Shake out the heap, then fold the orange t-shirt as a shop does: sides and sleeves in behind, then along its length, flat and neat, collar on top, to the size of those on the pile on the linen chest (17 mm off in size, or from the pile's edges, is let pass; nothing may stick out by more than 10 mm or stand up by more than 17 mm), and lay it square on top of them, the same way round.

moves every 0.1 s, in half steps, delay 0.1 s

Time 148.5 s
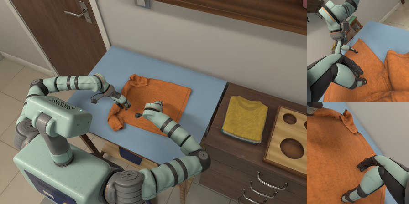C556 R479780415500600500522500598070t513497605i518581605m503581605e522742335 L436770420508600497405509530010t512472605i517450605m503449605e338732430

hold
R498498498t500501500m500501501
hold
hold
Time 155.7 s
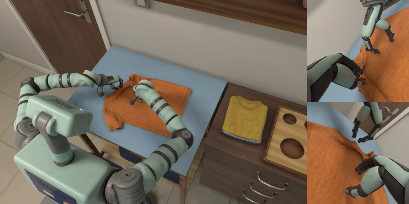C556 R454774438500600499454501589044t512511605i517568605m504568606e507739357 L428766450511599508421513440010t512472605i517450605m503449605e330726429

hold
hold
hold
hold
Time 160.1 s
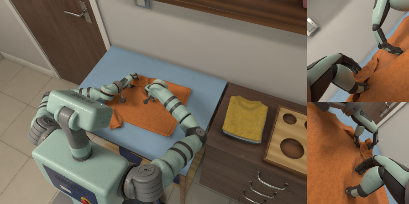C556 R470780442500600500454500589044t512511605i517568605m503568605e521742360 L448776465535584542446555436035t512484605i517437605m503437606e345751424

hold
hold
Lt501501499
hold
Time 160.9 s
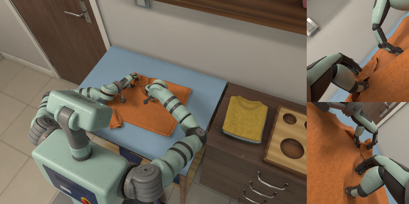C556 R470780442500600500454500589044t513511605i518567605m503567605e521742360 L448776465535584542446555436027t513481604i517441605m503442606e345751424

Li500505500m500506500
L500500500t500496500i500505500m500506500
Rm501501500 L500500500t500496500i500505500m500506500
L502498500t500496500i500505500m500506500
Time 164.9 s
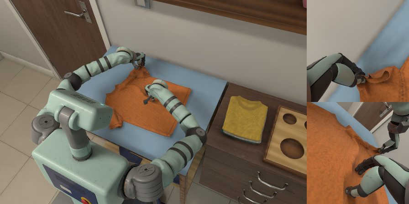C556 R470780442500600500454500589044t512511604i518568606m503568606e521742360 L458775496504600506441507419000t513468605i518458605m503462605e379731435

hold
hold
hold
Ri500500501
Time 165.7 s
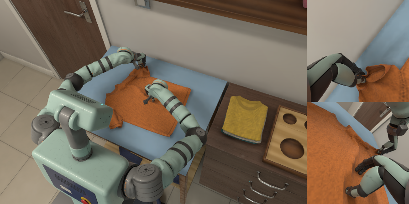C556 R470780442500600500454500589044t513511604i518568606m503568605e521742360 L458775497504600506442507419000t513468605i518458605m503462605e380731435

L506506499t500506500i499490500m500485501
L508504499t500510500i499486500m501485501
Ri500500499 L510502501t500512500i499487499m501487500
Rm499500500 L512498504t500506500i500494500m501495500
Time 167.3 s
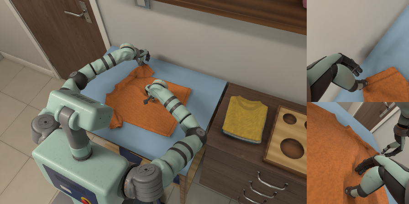C556 R470780442500600500454500589044t513511604i518567606m503568605e521742360 L462770499504600506442507419019t513477604i517444605m504445605e386728435

L499480496
L499484496
hold
Ri500500501
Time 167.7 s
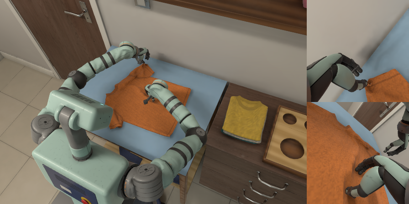C556 R470780442500600500454500589044t512511604i518567605m504568605e521742360 L462767498504600506442507419019t513477604i517444605m504445605e385727435

hold
hold
Rm499500500 L497496490500504502500t500499500i500502500m500501500
L494496483500508502500t500492498i500506499m500503499
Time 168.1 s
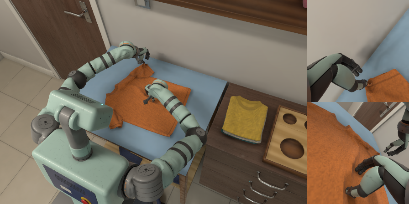C556 R470780442500600500454500589044t512511604i518567606m504568605e521742360 L462767498504600506441507419019t513477604i517444605m504445605e385727435

L493494479498510502500t500499500i500502500m500503500
Rt501500500m500501500 L493494475498512502500t500496499i500503499m500502499e486496502
L494494473498516502500t501486495i500510497m500506498
L492494471498518502500t500501501i500499500m499500500
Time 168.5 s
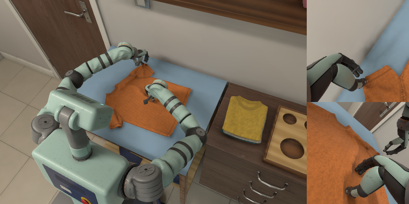C556 R470780442500600500454500589044t513511604i518567606m503568605e521742360 L461767493503600504433505426007t513469603i517451604m504449604e380726436

Ri500501499 L490494466498520502500t500495499i500504499m500503500
L489494462498522502500t499507503i500495502m500498501
L489496460497524504500
Rm500500501 L487496460497526504500
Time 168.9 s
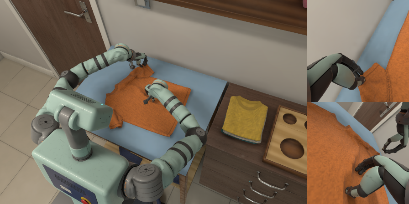C556 R470780442500600500454500589044t513511604i518568605m503568605e521742360 L459766486502600503423503436007t513469603i518451605m504450605e375727436

L487496458496526503500
Ri500500501 L487496458496526503500
L485498458498528502500
L484502457498530500500
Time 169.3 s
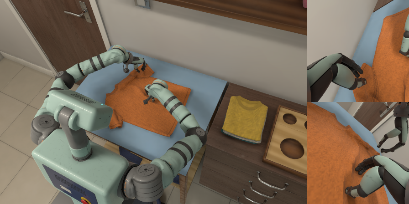C556 R470780442500600500454500589044t513511604i518568605m503567605e521742360 L456766477500600501412500453011t512472604i518448605m504448605e369728437

L484506455498530500500
L482510453500530500500
Rt500501500m500501500 L482514453500530500500
L483516459498530502500
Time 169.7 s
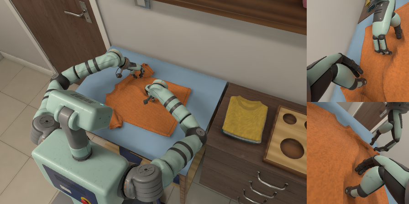C556 R470780442500600500454500589044t513511604i518568606m503567605e521742360 L452769466500600501403500477011t512473605i518448605m504448605e361731435

L488520468498530502500
Ri500499499 L491522477498530500500
L491530489500520500500
L490536503500508500500
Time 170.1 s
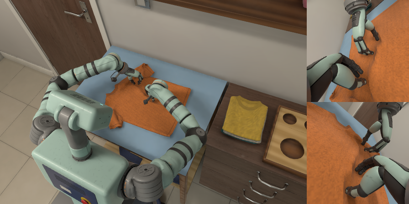C556 R470780442500600500454500589044t513511604i518567605m503568605e521742360 L449775462500600500400500497011t512473605i518448605m504448605e359735434

L487526510500504500500
Rt500500501i500500501 L482514516
L477504519
L473498523
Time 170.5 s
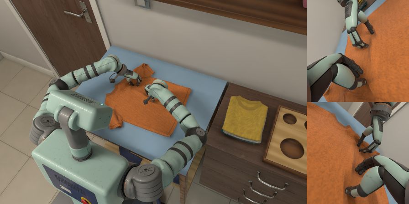C556 R470780442500600500454500589044t513511605i518567605m503568605e521742360 L446779465500600500400500499011t513472604i518448605m504448605e358737433

L468498526t500501500
L464498527
Rt500500499 L462496529
Ri500500499 L462496531
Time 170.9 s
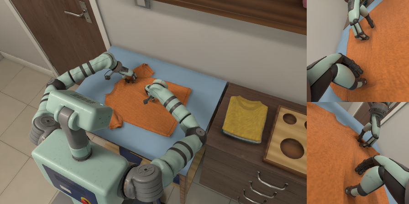C556 R470780442500600500454500589044t513511605i518567606m503568605e521742360 L439779471500600500400500499012t513473604i518448605m504448605e355737433

L462498531
Ri500501500 L460498531
L460496531
L462496529
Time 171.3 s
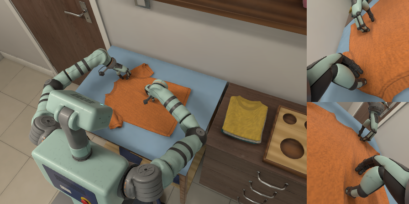C556 R470780442500600500454500589044t513511604i518568605m503568605e521742360 L430779478500600500400500499012t513473604i518448605m504448605e352736432

L466498526
L471498522
Rm500500501 L475496519
L478494513
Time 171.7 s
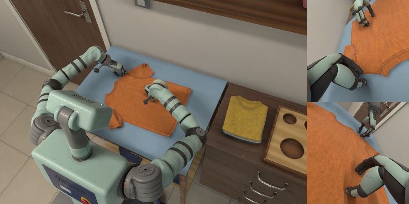C556 R470780442500600500454500589044t513511604i518568605m503568605e521742360 L422779485500600500400500499012t513473604i518448605m504448605e351736432

L483486508
L485480504
L488474500
Ri500499500 L490474497
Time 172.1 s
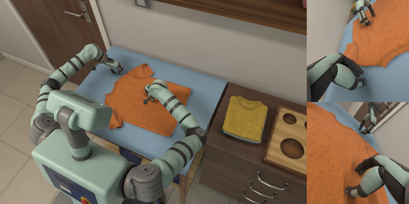C556 R470780442500600500454500589044t513511604i518568605m503567606e521742360 L419777486500600500400500499012t513473604i518448605m504448605e350734432

L492476497
Rm500501500 L494480497
L496488497
L498494498
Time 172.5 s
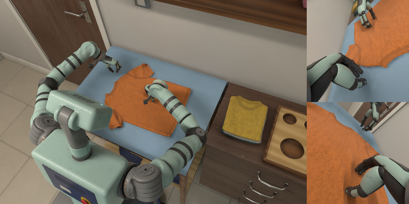C556 R470780442500600500454500589044t513511604i518567605m503568605e521742360 L417772486500600500400500499012t513473604i518448605m504448605e348732432

hold
hold
R502494498500502500500t500505500i500495500m500495500 L508492497500494500500t500506500i500494500m500494500
R504486499500504500500 L518486498500488500500t500509500i500491500m500491500
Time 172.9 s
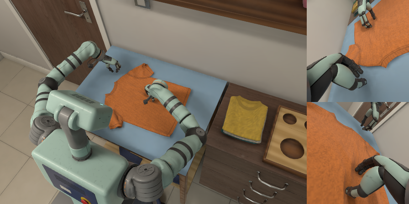C556 R470780442500600500454500589044t513511604i518567605m503568605e521742360 L417772486500600500400500498013t513473604i518448605m504448605e348732432

R508476499500508500500t500505500i500495500m500495500 L524482501500484500500
R512470502500510500500t500505500i500496500 L530478502500482500500t500505500
R518468502500512500500t501519496i500487497m500494498 L536476501500478500500
R522468503500512500500t500501500i500499500m500499500 L542478502500472500500
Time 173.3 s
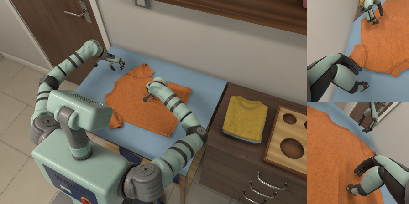C556 R472774443500600500461500592026t513521604i518558605m503561605e522739360 L424768487500600500401500483030t513482604i518439605m504439605e350730434

R524474503500514500500 L546482502500470500500e527484510
R527480506500516500500i500506501 L548486502500472500500
R533486506500520500500 L546490502502472500500
R541490508500524500500 L548494502502472500500
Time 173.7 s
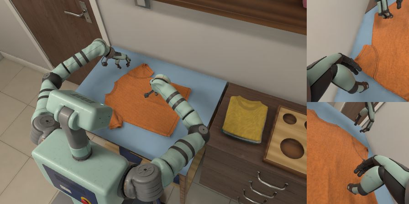C556 R477770444500600500471500596030t513518604i518560605m503561605e524736360 L433766489499600499407499464030t512482604i518439605m504439605e354727435

R549492509498526500500 L552498501500472500500
R557494510498526500500 L552498501500472500500
R563496512500526500500 L552498501500472502500
R567496513500528500500 L554500501500470502500
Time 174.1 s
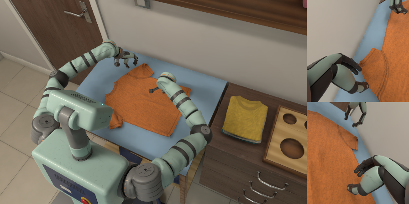C556 R489769447500600498491501600031t513518604i518561605m503561605e526734359 L444766490499600499417498445030t512482604i518439605m504439605e363726437

R567494511498528500500 L554500501500470500500
R567494511498528500500 L550500501500472500500
R563496510498526498500 L546502502500472502500
R557496510498526498500 L544502504500470502500
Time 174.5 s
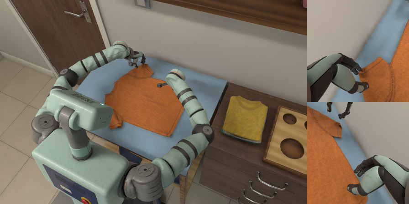C556 R504769450499600497512503599031t513518604i518561605m503561605e527732358 L456767491498600497431497428030t512482604i518439605m504439605e375725437

R549496511500528500500 L538504503500472502500
R539500509500526500500 L534506503500474500500
R527510506500522498500 L526514501502476500500
R520520503500520498500 L518520502502478500500
